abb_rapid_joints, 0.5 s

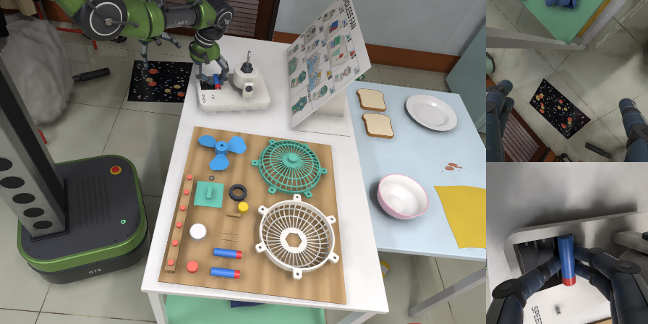R joints -23 20 60 10 -97 31, 542 -28 844, 34 -5 -94, 93 -13 34, 13, tips 0 -15 145, 12 15 146, -12 15 146. L joints 14 0 62 0 -80 1, 420 308 719, 37 11 -92, -89 -25 -39, 126, tips 0 75 145, 12 -74 147, -12 -74 147. Torso joints 776. Base. Camera 258 -885 1578, 28 55 -79, 94 -32 11
T_ROB_R: MoveAbsJ [-23.4,19.5,60.1,10.2,-96.8,31.5], vmax, fine, tool0;
T_ROB_R: g_MoveTo 13.1;
T_ROB_R: Set_thumb [0.0,-14.8,145.1];
T_ROB_R: Set_index [11.5,15.5,146.3];
T_ROB_R: Set_middle [-11.5,15.3,146.2];
T_ROB_L: MoveAbsJ [14.1,0.5,62.3,0.3,-80.0,1.4], vmax, fine, tool0;
T_ROB_L: g_MoveTo 126.1;
T_ROB_L: Set_thumb [0.0,75.1,145.5];
T_ROB_L: Set_index [11.5,-74.0,146.6];
T_ROB_L: Set_middle [-11.5,-74.0,146.6];
Set_torso [776.2];
Set_base [0.0,0.0,0.0];

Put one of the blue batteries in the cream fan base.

T_ROB_R: g_MoveTo 23.3;
T_ROB_R: Set_thumb [0.0,-20.0,145.1];
T_ROB_R: Set_index [11.5,20.3,146.4];
T_ROB_R: Set_middle [-11.5,20.1,146.2];
T_ROB_L: MoveAbsJ [14.1,0.5,62.3,0.3,-80.0,1.5], vmax, fine, tool0;
T_ROB_L: Set_index [11.5,-74.1,146.5];
T_ROB_L: Set_middle [-11.5,-74.1,146.5];
Set_base [0.0,-0.1,0.0];
